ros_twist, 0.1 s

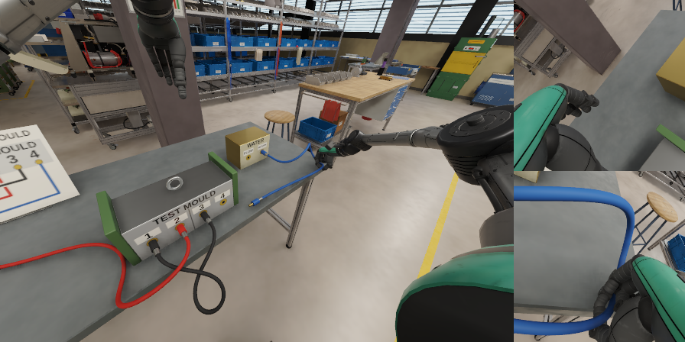R 609 -524 853, 1 10 -100, 100 -4 0, 0, tips 17 40 106, 20 48 107, 6 45 63, -10 43 56, -22 42 51. L 613 -20 1209, 0 0 -100, -100 0 0, 96, tips 15 12 123, 21 -106 124, 4 -106 125, -13 -107 122, -28 -104 102. Base. Camera 138 -31 1312, 73 -29 -62, -34 -94 4

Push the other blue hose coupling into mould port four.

right_twist: {linear: {x: 0.000, y: 0.000, z: 0.000}, angular: {x: 0.00, y: 0.00, z: 0.00}}
right_gripper: {position: 0.000}
right_thumb: {thumb_x: 0.000, thumb_y: 0.000, thumb_z: 0.000}
right_index: {index_x: 0.000, index_y: 0.000, index_z: 0.000}
right_middle: {middle_x: 0.000, middle_y: 0.000, middle_z: 0.000}
right_ring: {ring_x: 0.000, ring_y: 0.000, ring_z: 0.000}
right_little: {little_x: 0.000, little_y: 0.000, little_z: 0.000}
left_twist: {linear: {x: 0.000, y: 0.000, z: 0.000}, angular: {x: 0.00, y: 0.00, z: 0.00}}
left_gripper: {position: 0.096}
left_thumb: {thumb_x: 0.000, thumb_y: 0.000, thumb_z: 0.000}
left_index: {index_x: 0.000, index_y: 0.000, index_z: 0.000}
left_middle: {middle_x: 0.000, middle_y: 0.000, middle_z: 0.000}
left_ring: {ring_x: 0.000, ring_y: 0.000, ring_z: 0.000}
left_little: {little_x: 0.000, little_y: 0.000, little_z: 0.000}
cmd_vel: {linear: {x: 0.000, y: 0.000}, angular: {z: 0.00}}
